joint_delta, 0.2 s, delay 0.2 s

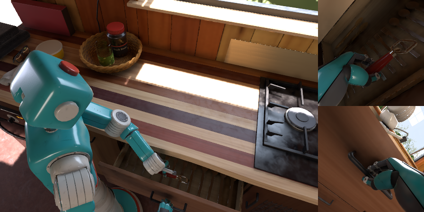R joints -12 28 11 80 106 -61 -95, 262 -203 94, 27 43 -86, 61 61 50, 5, tips 10 23 82, 14 39 83, 2 39 83, -8 39 80, -18 40 72. L joints 57 -12 -93 58 32 -78 134, 326 -103 107, -3 -37 -93, -64 -70 31, 13, tips 11 -18 82, 15 -43 83, 4 -41 82, -7 -28 36, -15 -27 33. Torso joints 370. Camera 160 -384 978, 27 56 -78, 90 -43 0

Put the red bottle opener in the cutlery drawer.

R499501501501500500501496t500500500i500496499m500498499r500497499l501499500 L440446486281477657446487t501484495i499510496m500507497r500501501l500500500
